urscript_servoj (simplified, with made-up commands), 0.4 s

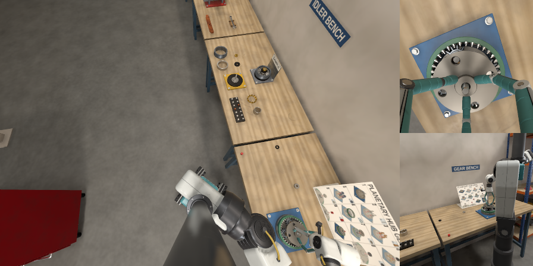R joints 64 122 -98 134 77 -59 109, 176 -572 104, 0 0 -100, -7 -100 0, 33, tips 0 -23 198, 19 11 199, -20 12 199. Torso joints 475. Base. Camera 17 20 1125, 29 23 -93, 60 -80 -1
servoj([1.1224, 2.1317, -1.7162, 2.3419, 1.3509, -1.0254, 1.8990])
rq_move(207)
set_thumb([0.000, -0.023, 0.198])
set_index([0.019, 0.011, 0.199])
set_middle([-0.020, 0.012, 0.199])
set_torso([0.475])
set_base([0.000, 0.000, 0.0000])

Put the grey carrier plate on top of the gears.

servoj([1.1319, 2.1186, -1.7477, 2.3324, 1.3270, -1.0115, 1.9086])
rq_move(229)
set_thumb([-0.001, 0.008, 0.187])
set_index([-0.018, -0.012, 0.181])
set_middle([0.021, -0.014, 0.177])
set_torso([0.474])
